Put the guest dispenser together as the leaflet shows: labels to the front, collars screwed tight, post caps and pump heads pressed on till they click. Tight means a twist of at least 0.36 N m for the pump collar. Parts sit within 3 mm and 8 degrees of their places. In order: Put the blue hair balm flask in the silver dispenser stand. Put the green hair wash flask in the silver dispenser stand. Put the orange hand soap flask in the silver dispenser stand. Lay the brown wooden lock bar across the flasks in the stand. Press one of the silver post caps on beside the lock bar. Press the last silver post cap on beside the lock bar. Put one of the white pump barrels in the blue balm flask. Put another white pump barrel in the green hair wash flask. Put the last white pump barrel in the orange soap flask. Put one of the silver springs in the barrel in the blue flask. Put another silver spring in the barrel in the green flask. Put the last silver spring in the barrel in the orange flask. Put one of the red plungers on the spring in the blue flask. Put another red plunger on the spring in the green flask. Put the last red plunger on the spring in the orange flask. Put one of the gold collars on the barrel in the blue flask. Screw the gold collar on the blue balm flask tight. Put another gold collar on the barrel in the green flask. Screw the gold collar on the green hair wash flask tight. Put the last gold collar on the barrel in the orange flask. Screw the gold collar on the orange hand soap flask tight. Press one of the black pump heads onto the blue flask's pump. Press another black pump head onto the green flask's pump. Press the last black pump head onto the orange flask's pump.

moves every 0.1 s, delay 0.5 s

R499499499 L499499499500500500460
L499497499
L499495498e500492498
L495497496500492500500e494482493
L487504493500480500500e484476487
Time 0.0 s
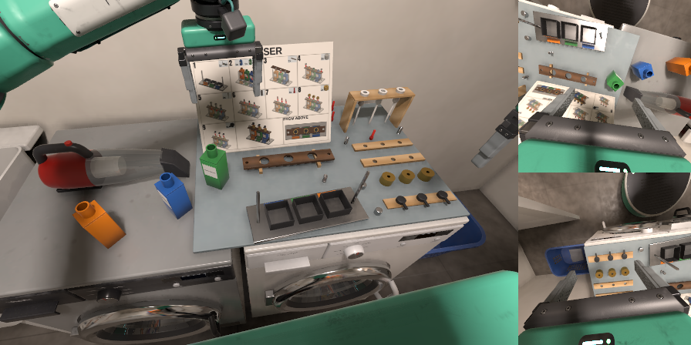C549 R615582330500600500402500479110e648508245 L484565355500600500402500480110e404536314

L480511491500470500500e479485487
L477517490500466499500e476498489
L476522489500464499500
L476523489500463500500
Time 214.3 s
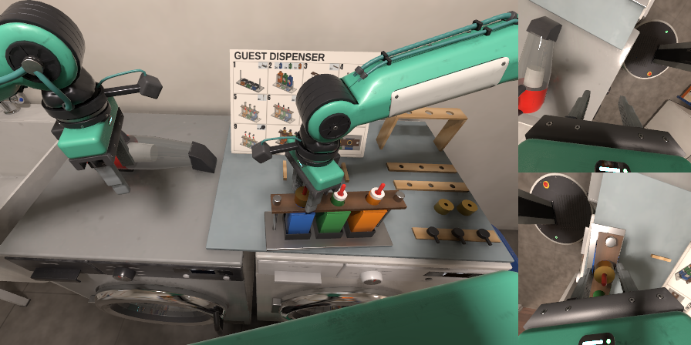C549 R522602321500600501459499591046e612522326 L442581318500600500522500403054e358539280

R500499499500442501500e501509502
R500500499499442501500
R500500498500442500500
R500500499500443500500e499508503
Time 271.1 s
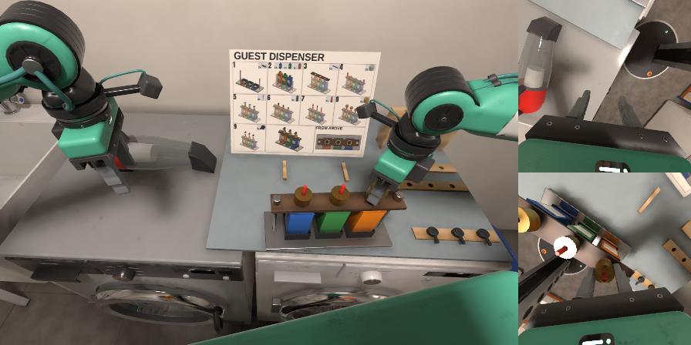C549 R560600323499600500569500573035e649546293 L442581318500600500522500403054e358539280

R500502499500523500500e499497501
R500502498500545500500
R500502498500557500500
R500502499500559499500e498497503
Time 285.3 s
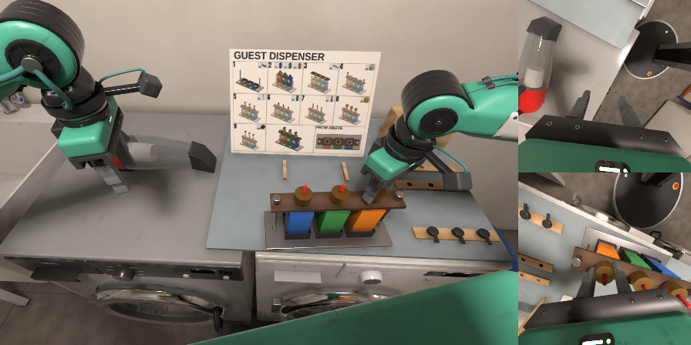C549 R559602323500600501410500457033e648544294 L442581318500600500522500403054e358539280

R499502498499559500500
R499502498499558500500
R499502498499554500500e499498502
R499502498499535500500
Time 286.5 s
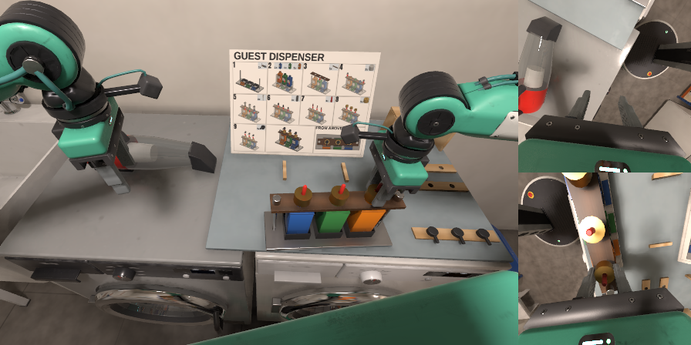C549 R559602323501600501500499600033e647542295 L442581318500600500522500403054e358539280

R500499499500443501500
R500499499500442501500
R500500499500442500500e499499502
R500499499500442500500
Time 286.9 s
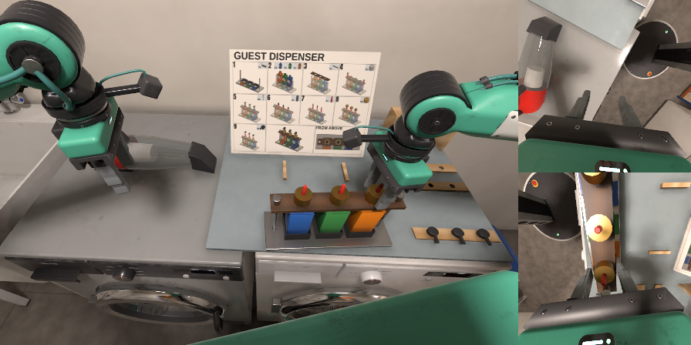C549 R559602323500600500478500598046e648543294 L442581318500600500522500403054e358539280

R499499499500442501500
R499499498500443501500e499500501
R500499499500443500500
R500499499500442500500
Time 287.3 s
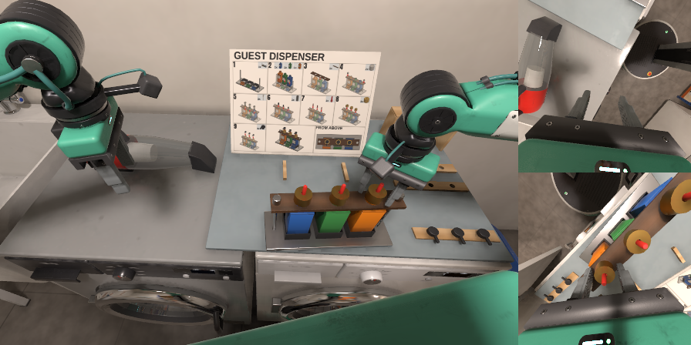C549 R559602323500600500413500549046e648543294 L442581318500600500522500403054e358539280

R500500499500442500500
R500500499500443501500e499499501
R500499499500442501500
R499498499501442501500
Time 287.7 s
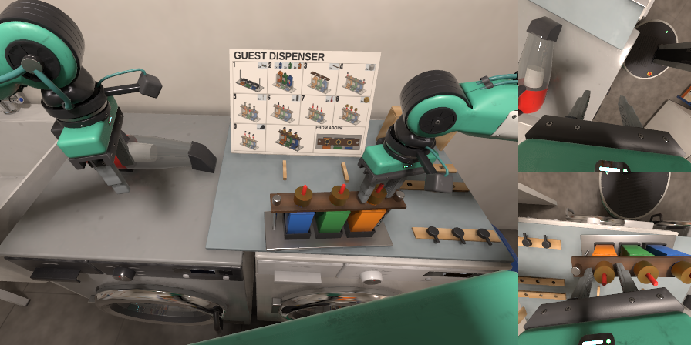C549 R559602323500600500405500468046e648543294 L442581318500600500522500403054e358539280

R499499498501442500500
R500499499500443500500e499499502
R500500499500443500500
R500499499500442501500
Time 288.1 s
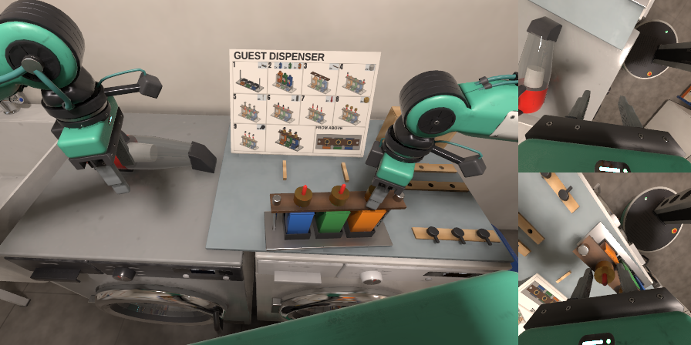C549 R559602323500600500461500408046e648544295 L442581318500600500522500403054e358539280

R500499498500442501500e500500500
R500499499500443500500
R499499499501443500500
R499500499500442501500
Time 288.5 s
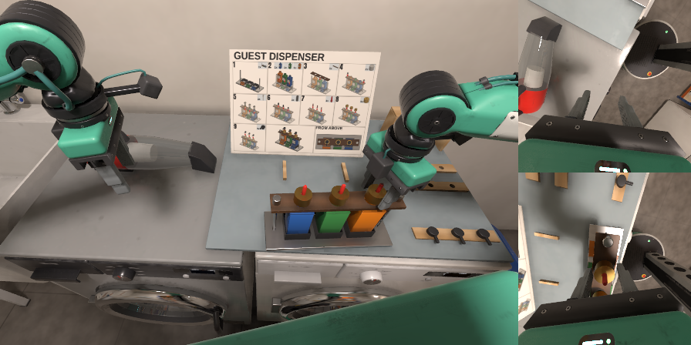C549 R559602323500600500543500410046e648544295 L442581318500600500522500403054e358539280

R500499499500442501500e500500500
R500499499500442501500
R499499499500446501500
R499500498500466500500
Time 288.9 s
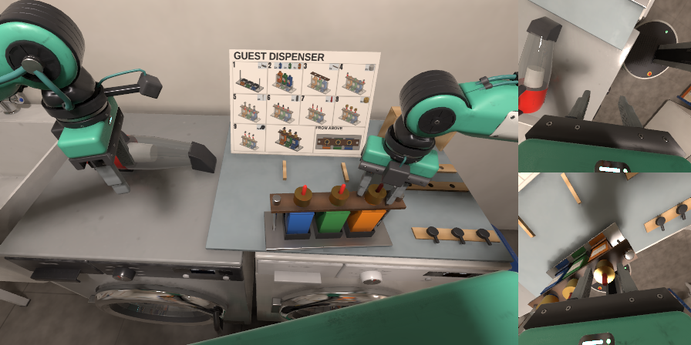C549 R559602323501600500596499472046e648544295 L442581318500600500522500403054e358539280

R500499499
hold
R500499499500500500500
hold
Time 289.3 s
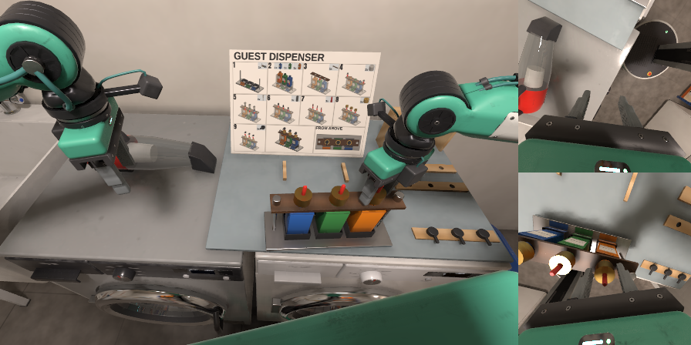C549 R559602323500600500584500553046e648545295 L442581318500600500522500403054e358539280

hold
hold
hold
hold
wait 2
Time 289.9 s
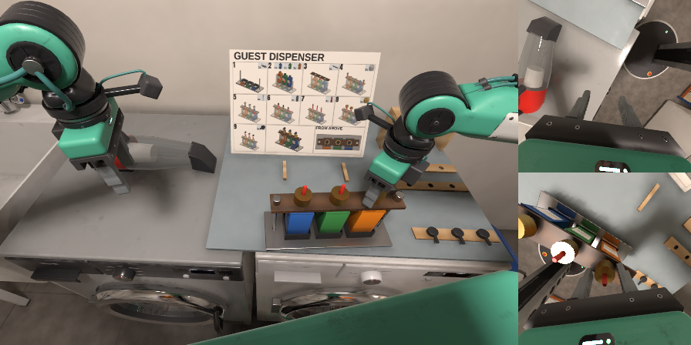C549 R559602323500600500572500569046e648546295 L442581318500600500522500403054e358539280

R500500498500500500460
R500500498500500500460
R500499499500500500460
R499499499500500500490
R500500499501513500490e499497500
R500501499501536500490
R500502499500553500500
R500502499500559499500e499499502
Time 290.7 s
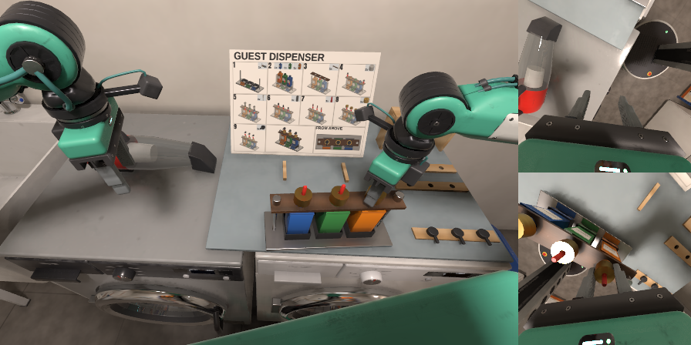C549 R560602323500600500572500569033e648546295 L442581318500600500522500403054e358539280

R500502499500560499500
R501502499500560499500
R501502499500560499500e498498502
R501502499499560498500
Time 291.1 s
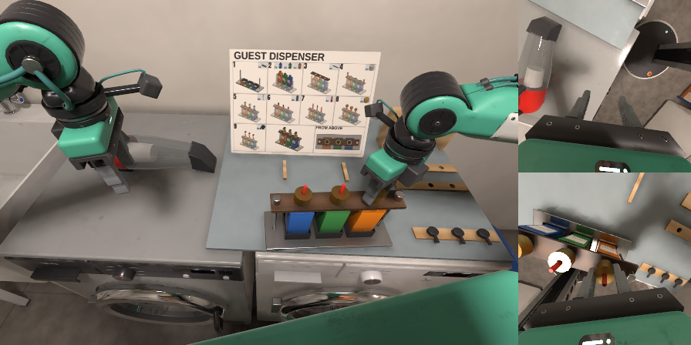C549 R560602323500600500591500542033e648545294 L442581318500600500522500403054e358539280

R501502499499560498500
R501502498499560499500e498498502
R501502498499560499500
R501502498499560499500
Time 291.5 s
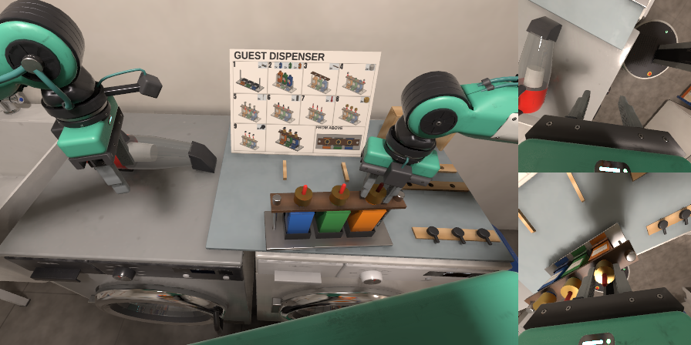C549 R560602323499600500591501458033e648545294 L442581318500600500522500403054e358539280

R501502498499560499500
R501502498499560499500e498497503
R501502497498560499500
R501502497498560499500
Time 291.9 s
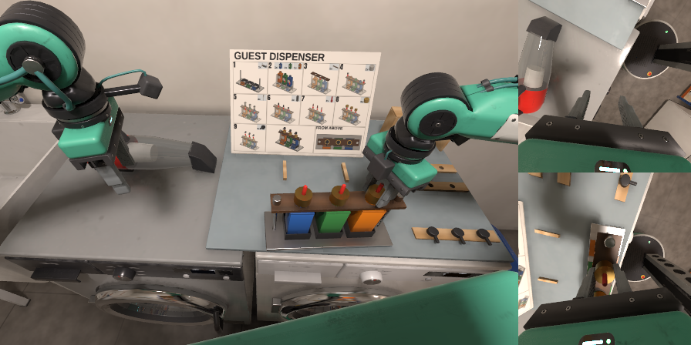C549 R559602323499600501527501404033e648545294 L442581318500600500522500403054e358539280

R501502497499560500500e498498501
R500502498499560500500
R500502498499560499500
R500502497499560499500
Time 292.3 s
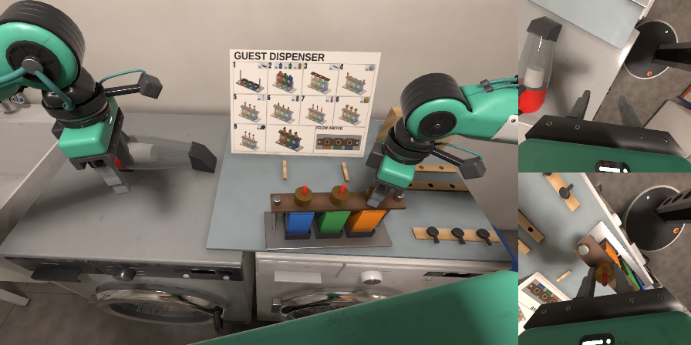C549 R559603323500600501444501417033e648545294 L442581318500600500522500403054e358539280

R500502497499547500500
R500502497499524500500
R500502497499508500500
hold
